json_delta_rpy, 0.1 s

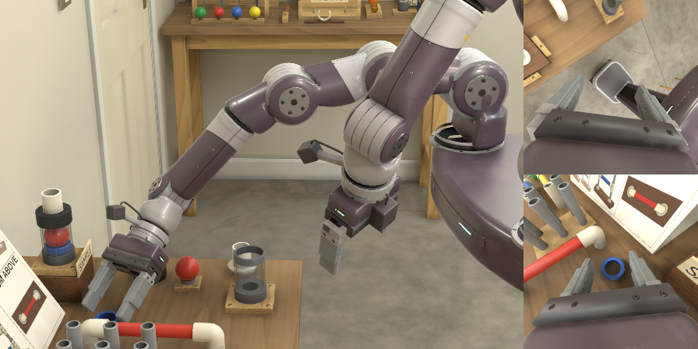R 705 -46 30, 52 63 -57, 77 -64 -1, 63. L 340 140 216, 0 -44 -90, -79 -56 26, 94. Camera 596 1202 789, -11 -91 -40, -99 13 -2

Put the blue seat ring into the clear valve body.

{"right": {"position": {"x": 0.7, "y": 0.5, "z": -2.4}}}
